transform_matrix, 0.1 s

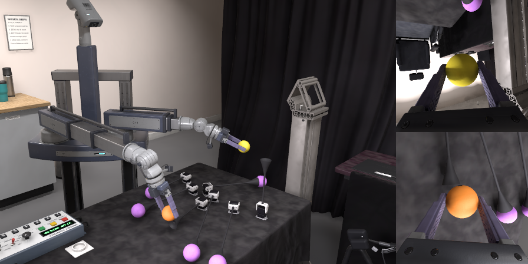R 621 439 95, -1 33 -94, 70 67 23, 58. L 217 794 223, 24 88 -40, -97 26 0, 58. Camera 1839 472 793, -96 6 -29, 5 100 1
right matrix: -0.712 0.702 -0.013 0.621 0.660 0.675 0.331 0.439 0.241 0.227 -0.944 0.095; gripper: 0.058
left matrix: -0.104 -0.965 0.240 0.217 -0.390 0.262 0.883 0.794 -0.915 -0.002 -0.404 0.223; gripper: 0.058

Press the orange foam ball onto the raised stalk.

right matrix: -0.807 0.591 -0.001 0.613 0.535 0.730 0.425 0.467 0.252 0.342 -0.905 0.105; gripper: 0.048
left matrix: -0.104 -0.965 0.241 0.217 -0.390 0.262 0.883 0.794 -0.915 -0.002 -0.404 0.223; gripper: 0.048
